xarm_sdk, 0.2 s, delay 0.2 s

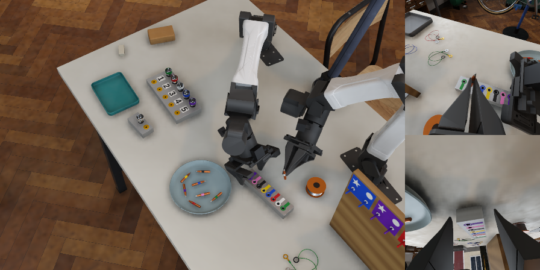R 363 146 19, -13 53 -84, -97 -25 -1, 70. L 311 231 120, 70 49 -51, 46 -87 -19, 5. Camera 764 709 1162, -24 -53 -81, -89 45 -2
right.set_servo_cartesian([363.0, 146.1, 19.2, -179.3, 33.0, -75.1])
right.set_gripper_position(793)
left.set_servo_cartesian([310.5, 230.8, 120.0, -160.0, -56.8, 11.3])
left.set_gripper_position(57)

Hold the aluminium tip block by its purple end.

right.set_servo_cartesian([363.3, 146.2, 16.5, -179.3, 33.0, -75.1])
right.set_gripper_position(744)
left.set_servo_cartesian([310.2, 230.7, 119.7, -160.0, -56.8, 11.2])
left.set_gripper_position(0)
